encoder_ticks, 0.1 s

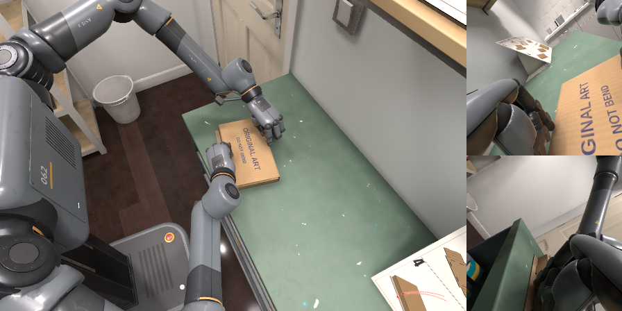R joints 41 55 -79 115 10 -3 18, 467 52 21, 41 43 -80, -5 89 45, 0, tips 24 43 81, 24 48 124, 6 44 75, -13 40 67. L joints 89 52 -123 88 36 26 50, 614 44 41, 11 -31 -94, -27 91 -33, 0, tips 23 -44 81, 24 -51 125, 6 -44 75, -13 -40 67. Torso joints 654. Base. Camera 368 -411 756, 14 53 -84, 93 -36 -6
2520,2674,1147,3358,2162,2009,2258,0,24,43,81,24,48,124,6,44,75,-13,40,67,3064,2638,643,3044,2453,2342,2615,0,23,-44,81,24,-51,125,6,-44,75,-13,-40,67,654,0,0,2048

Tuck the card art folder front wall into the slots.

2525,2667,1149,3340,2164,2008,2256,0,24,44,81,24,53,125,6,44,75,-13,40,67,3057,2628,633,3040,2449,2346,2615,0,23,-45,81,23,-37,119,6,-43,75,-13,-40,68,653,0,0,2048
